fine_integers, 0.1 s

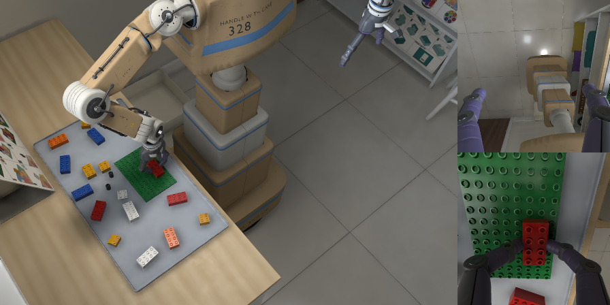R 107 -399 33, 0 0 -100, -2 100 0, 26, tips 0 -20 145, 0 22 146. L 383 143 496, 0 0 -100, 0 -100 0, 126, tips 0 75 146, 0 -74 147. Base. Camera 878 -799 1458, -39 38 -84, 62 78 6
10690,-39869,3268,373,-31380,-26,2579,0,-2012,14495,0,2228,14565,38338,14324,49630,-31408,1,33,12610,0,7457,14601,0,-7405,14655,0,0,0

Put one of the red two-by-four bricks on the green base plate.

10651,-40004,3047,361,-31376,-28,3066,0,-2312,14496,0,2534,14566,38352,14204,49660,-31412,-1,15,12610,0,7457,14601,0,-7405,14655,-2,0,-2
